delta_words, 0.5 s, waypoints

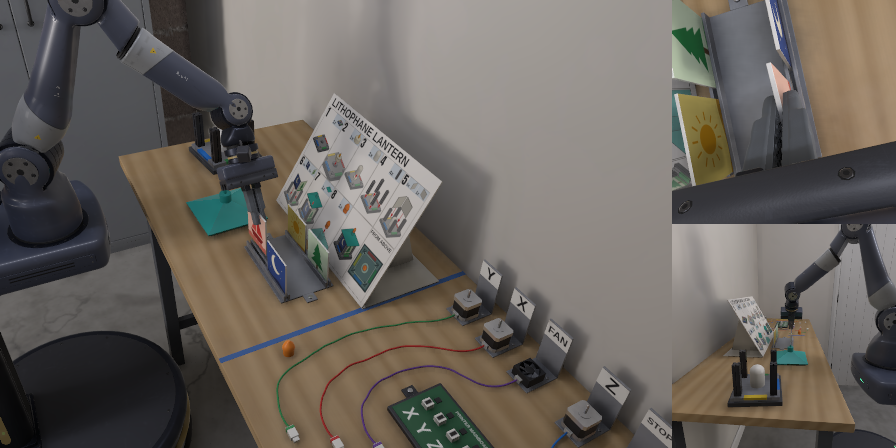R -124 736 1007, 27 85 -45, -86 0 -51, 3. Base. Camera 850, 3 59 80, 100 -5 0

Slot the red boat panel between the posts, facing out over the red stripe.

R up 60 away 70 tipaway 1 ccw 25 tipleft 1 close 2 B500500500
